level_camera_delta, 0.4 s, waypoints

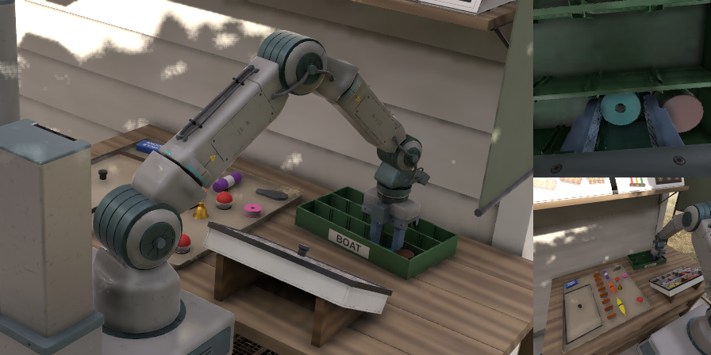R 308 867 1605, 0 100 0, 71 0 -70, 42. Base. Camera 895, 3 41 91, 100 -7 0

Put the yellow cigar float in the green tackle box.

R499470498 B500500500
